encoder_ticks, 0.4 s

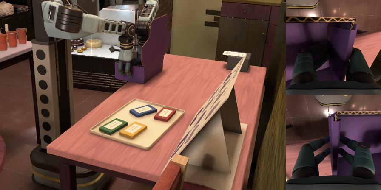R joints 96 47 -108 121 88 -68 -13, 387 -113 816, 1 14 -99, 6 99 14, 17, tips 18 -13 129, 19 20 128, -19 20 128, -19 -13 129. L joints 98 20 -114 106 88 -89 -9, 399 113 803, 2 37 -93, 5 93 37, 3, tips 19 5 128, 19 -14 125, -19 -14 125, -19 5 129. Torso joints 611. Base. Camera 1004 -1540 1366, -33 86 -39, 93 37 3
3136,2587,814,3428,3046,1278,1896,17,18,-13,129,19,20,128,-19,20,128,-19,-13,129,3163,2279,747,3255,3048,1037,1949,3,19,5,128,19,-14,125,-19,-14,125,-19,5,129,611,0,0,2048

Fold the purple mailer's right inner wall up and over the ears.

3134,2585,810,3424,3044,1272,1895,2,18,9,117,19,-10,114,-19,-10,114,-19,21,106,3141,2438,785,3333,3033,1173,1875,0,19,-16,114,19,7,116,-19,7,116,-19,-27,104,610,0,0,2048
